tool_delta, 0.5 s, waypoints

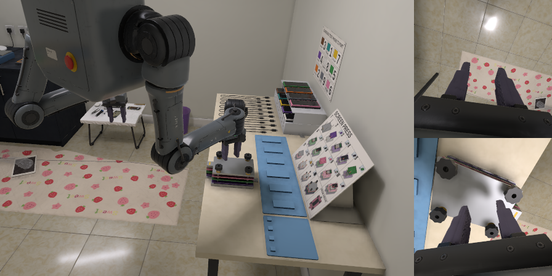R 120 699 1034, 0 100 0, -89 0 -46, 45. L -370 640 1204, 2 100 0, -100 2 -2, 44. Base. Camera 828, 2 52 86, 100 -3 0

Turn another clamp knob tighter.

R504536500500500382500 L500499500500500500500 B500500500
